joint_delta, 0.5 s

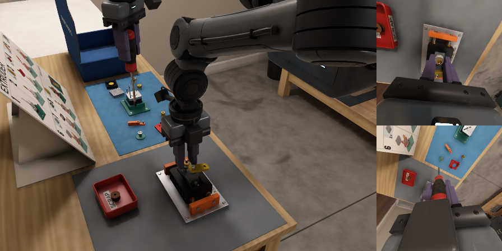R joints 146 28 -130 108 -66 43 -145, 454 -180 271, -1 1 -100, -79 -61 0, 30. L joints 114 13 -115 110 -64 16 -83, 410 31 82, 0 0 -100, -100 -1 0, 22. Torso joints 523. Base. Camera 657 525 595, -36 -71 -60, -89 45 0

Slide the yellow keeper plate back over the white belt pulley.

R500500500500500500500470 L524521515521486521501538 B500500500
